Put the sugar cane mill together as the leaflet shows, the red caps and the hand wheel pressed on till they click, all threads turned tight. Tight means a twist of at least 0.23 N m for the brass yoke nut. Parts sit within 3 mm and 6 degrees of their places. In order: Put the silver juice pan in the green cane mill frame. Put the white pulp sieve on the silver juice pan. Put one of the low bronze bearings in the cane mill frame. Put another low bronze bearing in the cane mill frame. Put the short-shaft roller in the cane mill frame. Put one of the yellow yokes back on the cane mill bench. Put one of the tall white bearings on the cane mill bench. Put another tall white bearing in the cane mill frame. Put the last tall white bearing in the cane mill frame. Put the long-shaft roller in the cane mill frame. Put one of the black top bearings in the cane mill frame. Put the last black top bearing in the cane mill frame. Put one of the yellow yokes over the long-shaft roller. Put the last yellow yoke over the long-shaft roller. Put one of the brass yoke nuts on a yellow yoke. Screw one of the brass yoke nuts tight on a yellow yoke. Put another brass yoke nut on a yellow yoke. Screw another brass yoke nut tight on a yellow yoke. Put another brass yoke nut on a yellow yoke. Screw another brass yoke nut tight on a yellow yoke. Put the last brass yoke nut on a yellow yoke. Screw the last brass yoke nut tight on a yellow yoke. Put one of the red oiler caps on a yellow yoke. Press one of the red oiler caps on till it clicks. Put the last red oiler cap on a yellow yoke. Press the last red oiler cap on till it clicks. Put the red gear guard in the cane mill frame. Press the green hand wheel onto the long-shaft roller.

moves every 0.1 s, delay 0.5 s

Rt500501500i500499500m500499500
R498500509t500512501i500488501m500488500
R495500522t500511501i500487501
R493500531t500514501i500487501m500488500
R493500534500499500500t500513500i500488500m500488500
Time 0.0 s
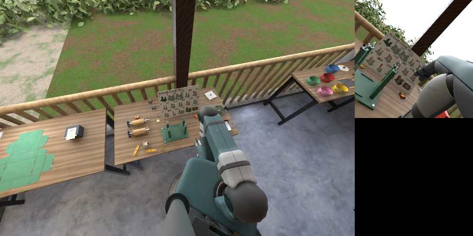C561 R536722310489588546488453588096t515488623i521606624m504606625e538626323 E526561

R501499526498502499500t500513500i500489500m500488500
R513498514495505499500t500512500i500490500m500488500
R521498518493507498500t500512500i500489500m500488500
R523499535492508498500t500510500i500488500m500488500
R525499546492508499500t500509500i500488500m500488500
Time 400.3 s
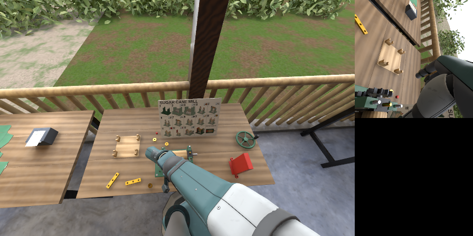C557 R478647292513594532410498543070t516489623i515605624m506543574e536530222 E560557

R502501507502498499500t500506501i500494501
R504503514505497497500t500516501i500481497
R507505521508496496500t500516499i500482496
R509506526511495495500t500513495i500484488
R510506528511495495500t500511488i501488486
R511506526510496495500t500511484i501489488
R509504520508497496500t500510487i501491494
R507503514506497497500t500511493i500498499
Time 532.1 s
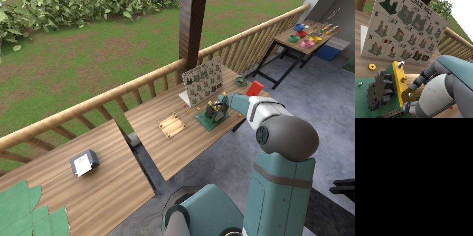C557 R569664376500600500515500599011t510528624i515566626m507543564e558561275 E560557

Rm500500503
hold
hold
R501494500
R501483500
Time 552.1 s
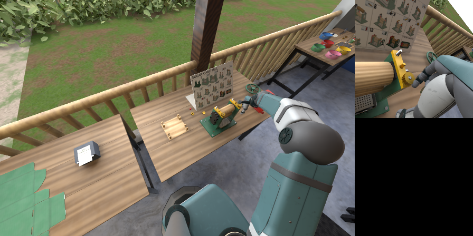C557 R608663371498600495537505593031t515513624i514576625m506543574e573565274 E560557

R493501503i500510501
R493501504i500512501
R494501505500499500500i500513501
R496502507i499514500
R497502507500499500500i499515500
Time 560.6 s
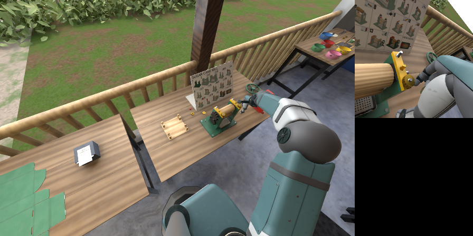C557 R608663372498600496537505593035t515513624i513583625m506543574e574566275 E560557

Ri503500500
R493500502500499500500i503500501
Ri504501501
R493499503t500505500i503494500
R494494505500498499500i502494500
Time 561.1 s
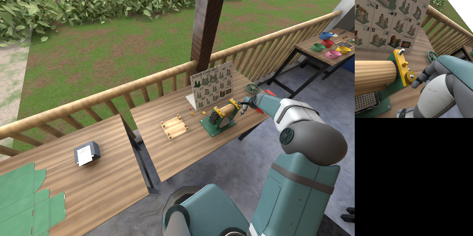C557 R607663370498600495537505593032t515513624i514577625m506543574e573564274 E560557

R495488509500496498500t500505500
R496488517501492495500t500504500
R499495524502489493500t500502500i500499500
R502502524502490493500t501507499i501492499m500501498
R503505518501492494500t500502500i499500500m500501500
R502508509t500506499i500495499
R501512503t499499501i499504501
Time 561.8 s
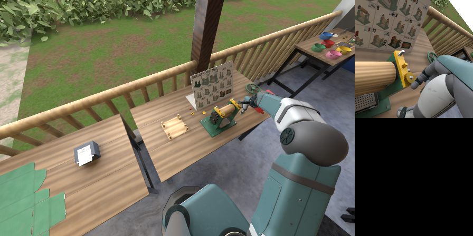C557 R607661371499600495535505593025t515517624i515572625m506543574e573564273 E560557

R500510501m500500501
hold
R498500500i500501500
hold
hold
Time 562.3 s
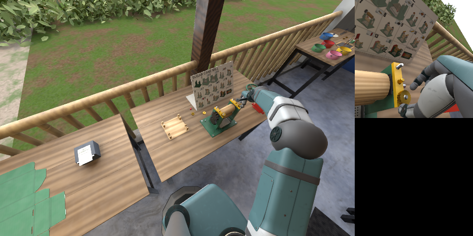C557 R609662381510599497521501598019t516522624i515570625m506544574e573571278 E560557

hold
hold
hold
Rt500507500i500494500
hold
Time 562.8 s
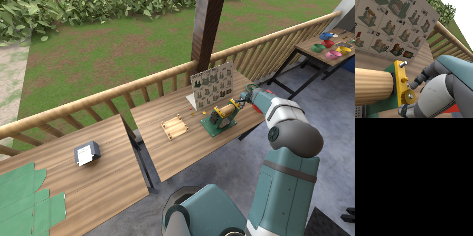C557 R608664381510599498521500598022t515521625i515573626m506544574e573572279 E560557

Rt500507500i500494500
Rt500503500i500494500
Rt500500499i500494500
Ri500494500
Rt501509498i501493498
Rt503527492i504477491m500500497
Rt505541482i507464481
Rt506545477i509459476m500500497
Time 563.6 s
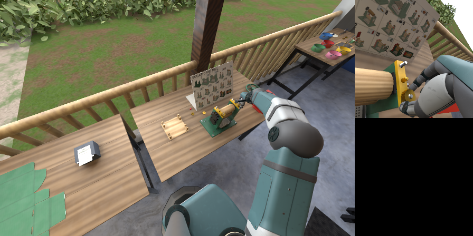C557 R608664381510599498521500598013t515527625i515566626m506544574e573572279 E560557

Rt506545477i508459475m500500497
Rm500500497
R500499500501501501500i509459475m500500497
R501499500501505504500m500500497
R502499500501509506500
R502499500502510507500m500500497
R502499500502508505500
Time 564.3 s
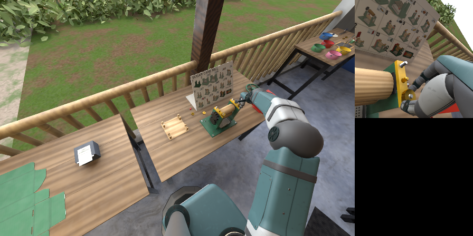C557 R608664381510599498521500598009t515529624i516562625m506544571e573572279 E560557

R502499499501504503500t510545477m500500497
hold
hold
R502499499502504503500m500501498
R503500499503509505500
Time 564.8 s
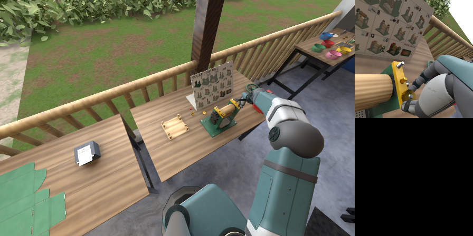C557 R608664381504600498530500595009t513529624i516562625m506544567e574572279 E560557

R503500499503510507500
R503499499503509506500
R503499499502506504500
Rt512545476i508460476
hold
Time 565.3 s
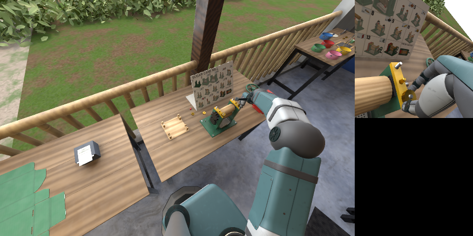C557 R608664381499600501537500593009t512529624i516562625m506544564e574572278 E560557

hold
R502500499501503502500
R502500499503507504500
R502500499503508505500
R502500499503507505500t513545476i508460476
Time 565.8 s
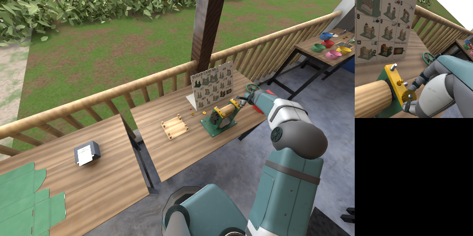C557 R608664381491599505549500587009t511529624i516562625m506545562e574571278 E560557

R502500499502505503500
hold
hold
R502500499502503502500
R502500499503506504500t515545476
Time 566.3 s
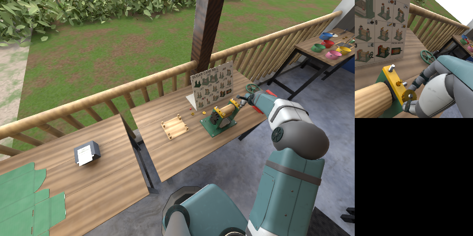C557 R608664381486599509555500584009t511530624i516562625m506545562e575571278 E560557

R502500498504508505500
R502500498504508505500
hold
R502500499501502501500
hold
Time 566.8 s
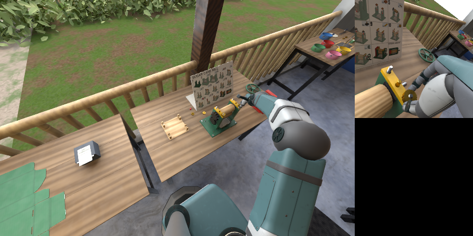C557 R608664381484598512560500580009t511529624i516562625m506545562e575570277 E560557

hold
hold
Rt516545475
R502500499
R503500499
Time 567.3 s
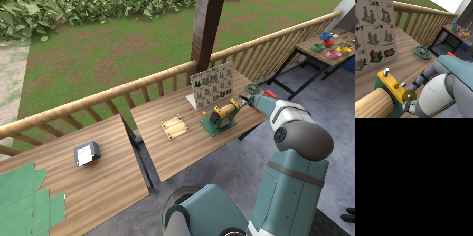C557 R608664381479596518567500574009t512530624i516562625m506545562e575570277 E560557

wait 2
R502500499502503501500
R503500498503505503500
R503500498503506503500
R503500498503505503500
hold
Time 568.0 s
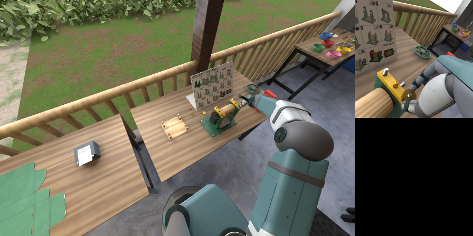C557 R609664381479596518567500574009t514529624i516562625m506545562e575570277 E560557

R503499499501502501500
hold
hold
hold
hold
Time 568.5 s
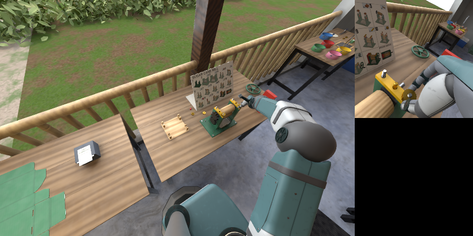C557 R609664380477595523571500570009t514529624i516562625m506545562e575569276 E560557

R504499499
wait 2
R504499498502503502500
R504499498504506503500t515545475i509460477
R504499497505507504500
R504499497505507504500
R504499498503505503500
hold
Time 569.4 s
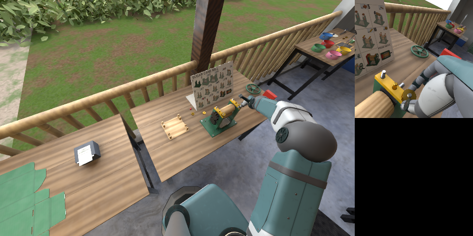C557 R609664380477594525572500569009t514529624i516562625m506545562e575569276 E560557

hold
R504499498502503502500
R504499497505506504500
R504499497506507504500
R504500497506507504500
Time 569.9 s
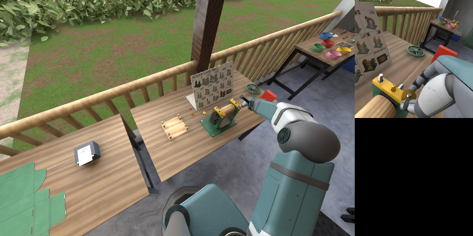C557 R609664380474591533578500562010t515529624i515562625m506545562e575568275 E560557

hold
hold
hold
Rt508525491i504478491
Rt500499500i500499500
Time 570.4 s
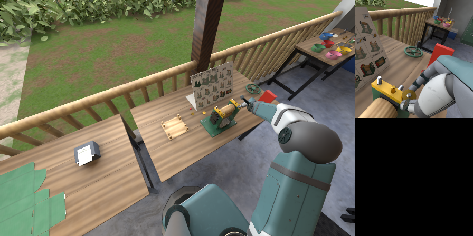C557 R609664380473587541582499557010t515529624i515563625m506545562e575567275 E560557

Rt500498500i500502500
Rt500496500i499504500
R503499499500501501500t501492499i500510499m500500502
Rt501492499m500497504
Rt500495500i500506500m500500507
R500501499t500499500i500501500m500500506
Rt500502500m500500506
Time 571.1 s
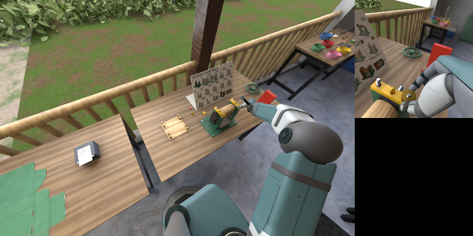C557 R609664380472586543583499555013t514526625i515564626m506545562e575567275 E560557

Rm500499505
hold
Rm500500502
hold
hold
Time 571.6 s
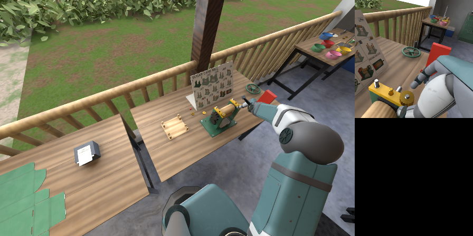C557 R610664380472586543584500554025t515518624i515573625m506544568e575567274 E560557

hold
hold
R498500500
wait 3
R499489500
R497478501500499500500
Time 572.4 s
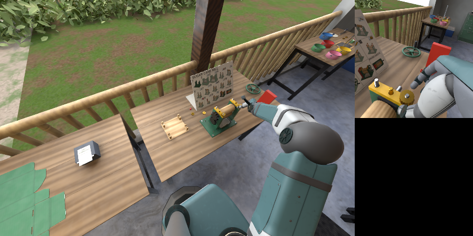C557 R610664380472586543584500554022t515520624i515573625m506543574e575567275 E560557

R489475504498496498500
R480478508497492496500
R469485512496488494500
R462490514495485493500
R459494514494484492500
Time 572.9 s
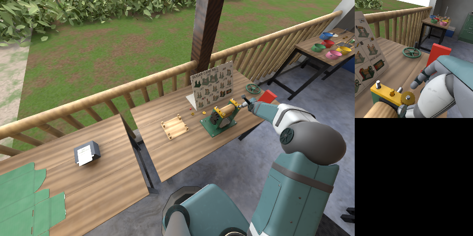C557 R609663380472586543584500555022t515520624i515573625m506543574e575566274 E560557

R457496513494483492500
R457500512495483492500
R457504511496484492500
R456512510496484493500
R456520508496484493500
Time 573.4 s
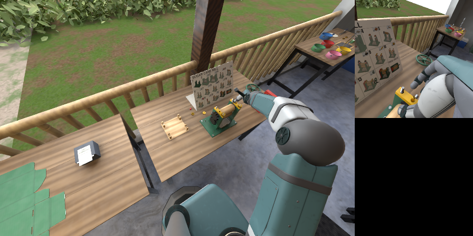C557 R595653385473591531571497570022t515520624i515573625m506543574e569562273 E560557

R458528507496484493500
R460534505496485493500
R462539504497485493500
R463540504498486494500
R464541503498487494500
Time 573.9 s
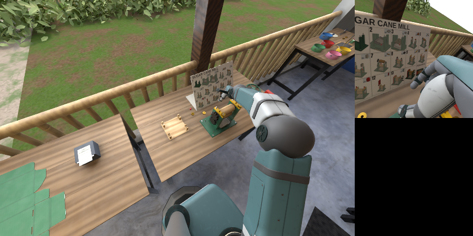C557 R572656390480597515546495589022t515520624i515573625m506543574e561565278 E560557

R464540501498487494500
R465539500498487494500
R468536500498488494500
R475529500499490496500
R482520500500493497500
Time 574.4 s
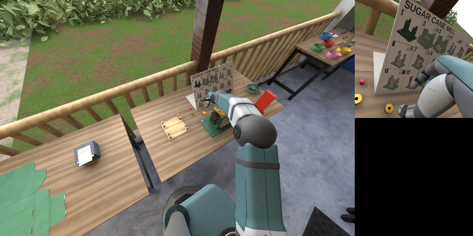C557 R552676392490599505519497598022t515520624i515573625m506543574e553576285 E560557

R491509499
R497502500500499500500
R499500500
hold
R499501500
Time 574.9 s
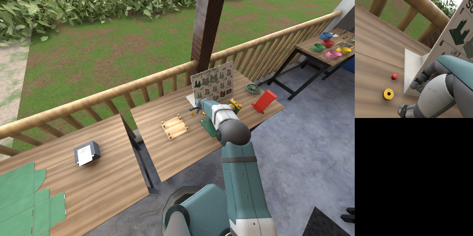C557 R537694392499600500497500600022t515520624i515573625m506543574e545590291 E560557

R498511504
R496522509
R495528512500499500500
R495528511
R497525506
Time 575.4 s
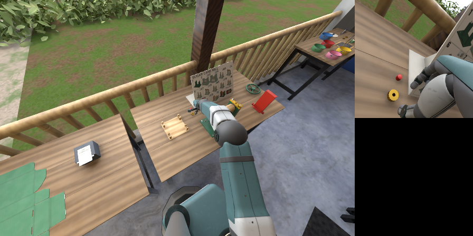C557 R535696393500600500495500600022t515520624i515573625m506543574e544593291 E560557

R499520502
R500512500
R500504500
hold
hold
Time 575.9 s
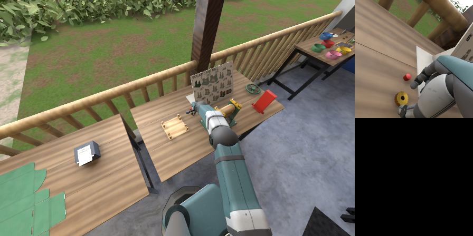C557 R533708397500600499494501600022t515520624i515573625m506543574e543607294 E560557

Rt500504500i500496500
hold
Ri500496500
Rt500503500i500496500
Rt500503500i500496500
Ri500496500
Rt500503500i500496500
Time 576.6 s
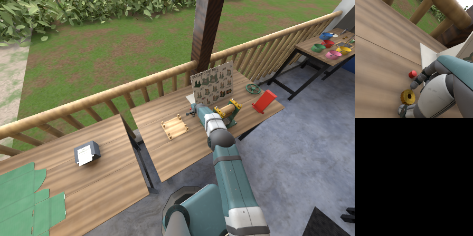C557 R533712398500600500494500600022t515521624i515572625m506543574e543613294 E560557

Rt500503500i500496500
Rt500499500i499500500
Rt500506499i501494498m500500499
Rt500513497i502487496m500500497
Rt501519495i503482494
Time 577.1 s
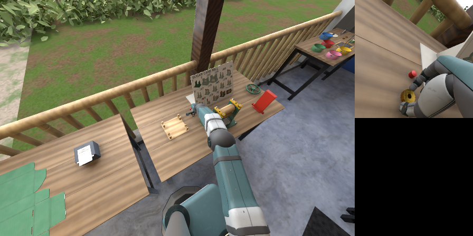C557 R533712398500600500494500600014t516526624i515566625m506543574e543613294 E560557

R500498500m500500497
R500489500t502519494i503482494m500500497
R502478500m500500497
R507468499500501500500m500500497
R513464499500502500500m500500497
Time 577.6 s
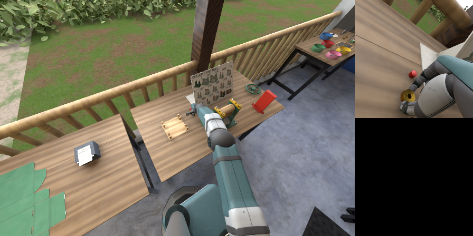C557 R533712398500600500494500600012t516527624i515564625m506543573e543613294 E560557

R521460499500503500500
R527459498500504500500m500500497
R530458497499505500500
R531458496499505500500
R532459495500505500500m500501498
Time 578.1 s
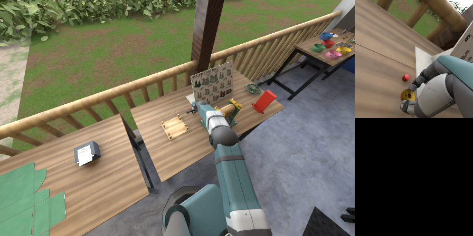C557 R534704397500600500495500600009t516529624i516563625m507544568e544605294 E560557

R532460495500505500500
R535462494499505500500
R537464493499505500500
R539467492500506500500
R541469490500506500500
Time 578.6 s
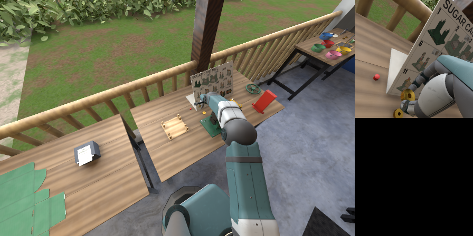C557 R548682396500600500503500600009t516529624i516563625m507544564e550587290 E560557

R541473489500506500500
R538477489499506500500
R531482491499505500500
R522488493500503500500
R511494496
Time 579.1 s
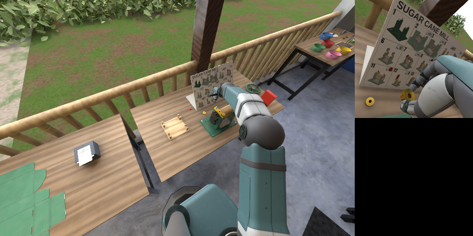C557 R567663393500600500513500599010t516529624i516563625m507545563e557574284 E560557

hold
R501499500500500500500
hold
B501500501
R500500500 B506500511
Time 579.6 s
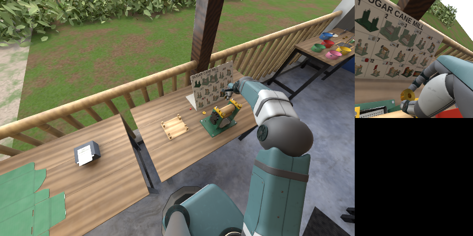C557 R584652388500600500522500598010t516529624i516563625m507545563e563567279 E560557

B515500528
R499501501 B524501543
Rt503518495 B529501547
B528501544
B522500535
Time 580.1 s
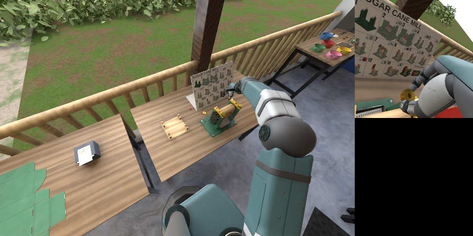C557 R585651388500600500523500597010t516529624i516563625m507545563e564567278 E560557

B513500519
hold
R501499499
R500499499
hold
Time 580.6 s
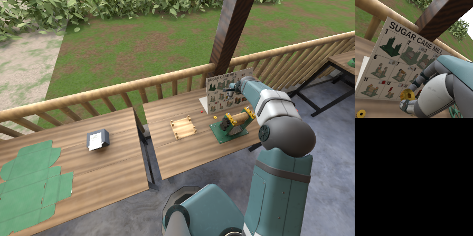C557 R585651388500600500522500597010t517529624i516563625m507545563e563567278 E560557

hold
hold
hold
hold
hold
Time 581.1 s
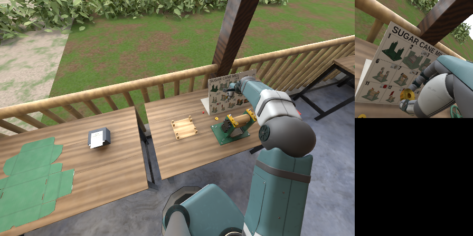C557 R585651388500600500522500597010t517529624i516563625m507545563e564567278 E560557

hold
R511500495500502500500
R523500490500503500500
R535499484500505499500
R543499479500506499500
R546500476500507499500
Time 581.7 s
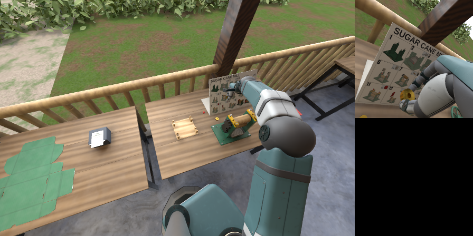C557 R585651388500600500522500597010t517529624i516563625m507545563e564567278 E560557

R547500475500507499500
R545500474500507499500
R541499475500507499500
R532500479499505499500
R522500484499503500500
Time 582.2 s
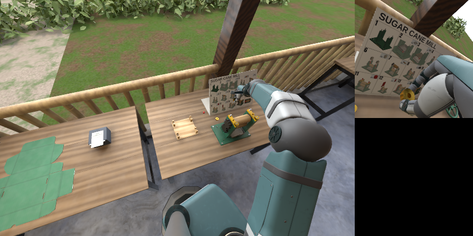C557 R598651381501600500529500596010t517529624i516563625m507545563e569564275 E560557

R512500492500502500500
R505499497
hold
hold
R501508508499499500500
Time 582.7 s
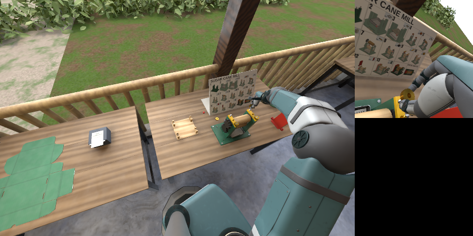C557 R620651369502600500540499591010t517529624i516563625m507545563e576561269 E560557

R502516515498498500500
R502519514
R501516508500499499500
R500508502
R500502501
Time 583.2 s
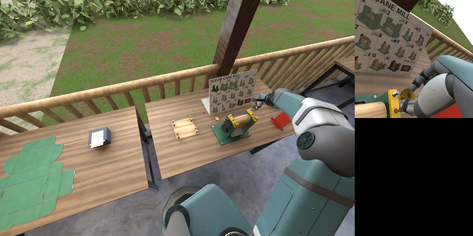C557 R623651367502600500542499591010t517529624i516563625m507545563e577560268 E560557

R500500500500500500500
Rt500518494
hold
R500500500
R500502500
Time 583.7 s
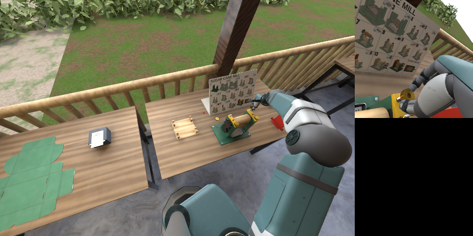C557 R624659372503600498540501592010t517529624i516563625m507545563e579568273 E560557

R500504500
R500505500
R500505500
R500505500
R500505499
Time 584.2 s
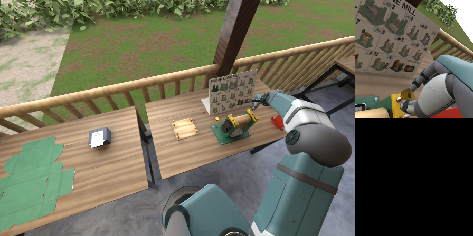C557 R624659372503600498540501592010t516529624i516563625m507545563e579568273 E560557

R500505500
R500505500
hold
R500500500
hold
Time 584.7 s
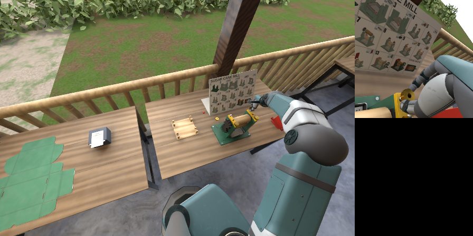C557 R624661372503600498540501592010t516529624i516563625m507545563e580569274 E560557

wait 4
Rt502516495i501485495
R501500499t501507498i501494498
Rt500499500i500501500
Rt500497500i501503500
Rt499495500i500504500
R500500500t499486500i500515500m500499504
